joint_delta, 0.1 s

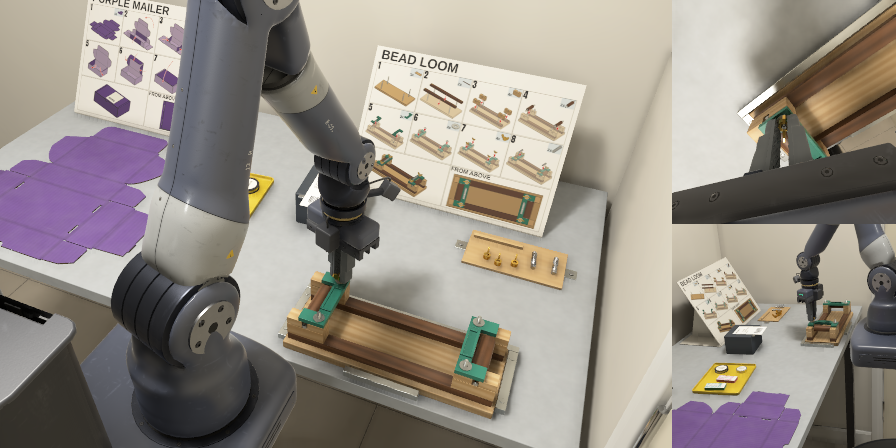R joints 16 27 118 0 35 4, 356 -86 94, 0 0 -100, -35 -94 0, 11. Torso joints 539. Base. Camera -317 -341 789, 72 28 -64, 38 -92 2

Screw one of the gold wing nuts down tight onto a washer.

R500500498501503785489 B500500500
